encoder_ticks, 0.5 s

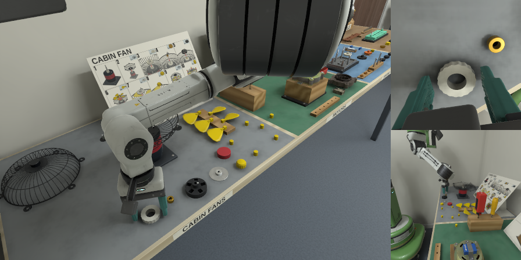R joints 51 64 -119 127 -128 85 -66, 555 96 22, 0 0 -100, -49 -87 0, 62. Torso joints 516. Base. Camera 175 215 531, 65 -48 -59, -63 -78 -7
2627,2776,690,3494,590,3014,1301,62,516,0,0,2048

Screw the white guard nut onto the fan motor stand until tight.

2627,2776,689,3493,589,3013,1301,38,516,0,0,2048
